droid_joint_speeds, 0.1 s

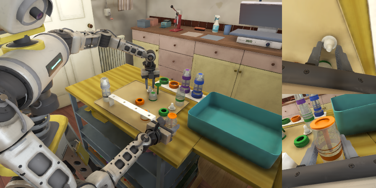R joints 25 10 -60 78 -40 -10 -112, 509 102 55, 71 67 -19, 69 -73 0, 50. L joints 70 65 -93 69 -90 67 98, 448 488 42, 0 -1 -100, 100 8 0, 32. Torso joints 459. Base. Camera 337 -503 603, 4 85 -53, 100 -6 -2

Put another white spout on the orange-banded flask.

[0.00, 0.00, 0.00, 0.00, 0.00, 0.00, 0.00, 0.63, 0.01, 0.01, -0.03, 0.09, -0.10, -0.05, 0.12, 0.91, 0.000, 0.000, 0.000, 0.00]
